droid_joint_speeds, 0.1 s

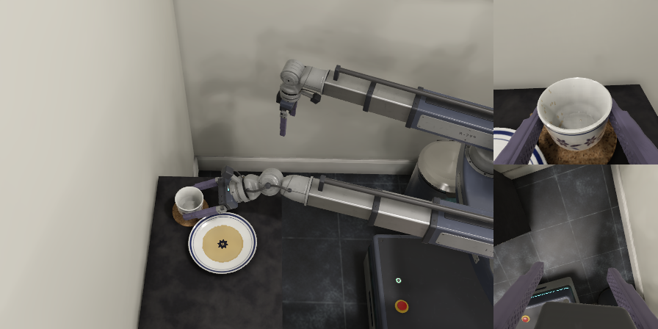R joints 20 108 108 0 -90 2, 629 -384 749, 1 0 -100, -37 -93 0, 80. L joints -15 119 143 -41 -29 -136, 912 21 900, 93 8 -37, 9 -100 0, 71. Torso joints 498. Camera 722 825 2270, 2 -56 -83, -100 -3 -1

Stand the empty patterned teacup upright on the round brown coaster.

[0.00, 0.001, 0.001, 0.00, 0.00, 0.00, 0.00, 0.00, 0.002, 0.002, 0.01, 0.00, -0.02, 0.18, -0.002]
